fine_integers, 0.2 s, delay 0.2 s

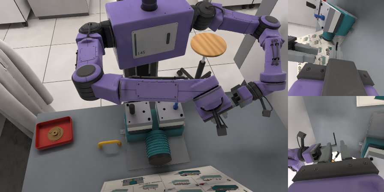R 522 99 210, 0 48 -88, 1 -88 -48, 28. L 477 143 157, 0 -84 -55, -15 54 -83, 4. Base. Camera 770 -243 807, -56 17 -81, 30 95 -1
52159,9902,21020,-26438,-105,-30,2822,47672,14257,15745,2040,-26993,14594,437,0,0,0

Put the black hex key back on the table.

47951,-198,20805,-29124,-131,19,2822,48684,14645,11691,11987,-24556,8525,36,0,0,2
